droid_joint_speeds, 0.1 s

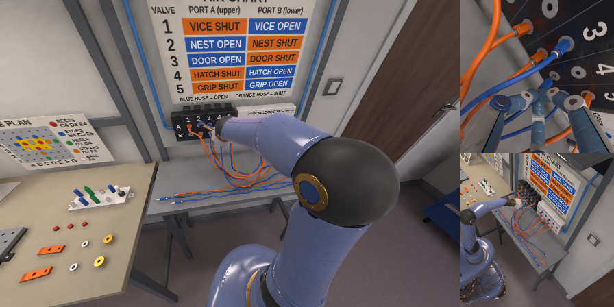R joints 38 4 53 113 -39 20 104, 600 78 210, 76 1 -65, 33 -87 37, 1, tips 0 -7 147, 7 6 147, -8 7 147. Torso joints 424. Base. Head -10 41. Camera 23 136 617, 74 -13 -66, -18 -98 0

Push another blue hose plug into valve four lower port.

[-0.06, 0.07, -0.04, -0.02, -0.15, 0.00, 0.12, 1.00, 0.000, 0.000, 0.000, 0.000, 0.000, 0.000, 0.000, 0.000, 0.000, 0.000, 0.000, 0.000, 0.00, 0.00, 0.00]
